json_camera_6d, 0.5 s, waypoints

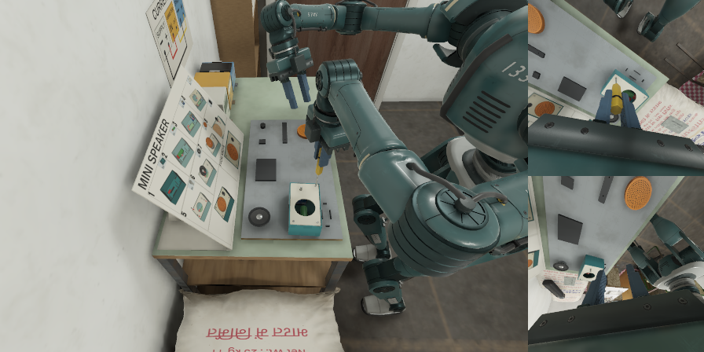R 97 -203 753, 32 84 43, 79 -49 36, 37. L 135 -43 656, 2 62 78, 32 74 -59, 16. Base. Camera 1489, -3 -62 -78
{"right": {"position": [0.097, -0.203, 0.753], "rotation": [-0.516, -0.223, 0.827, 0.794, -0.488, 0.363], "gripper": 0.037}, "left": {"position": [0.135, -0.043, 0.656], "rotation": [0.947, -0.265, 0.180, 0.319, 0.739, -0.593], "gripper": 0.016}, "base": [0.000, 0.000, 0.000]}

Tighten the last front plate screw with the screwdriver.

{"right": {"position": [0.097, -0.203, 0.754], "rotation": [-0.518, -0.223, 0.826, 0.793, -0.487, 0.366], "gripper": 0.037}, "left": {"position": [0.134, -0.046, 0.652], "rotation": [0.919, 0.295, -0.262, -0.394, 0.729, -0.560], "gripper": 0.000}, "base": [-0.001, 0.000, 0.000]}
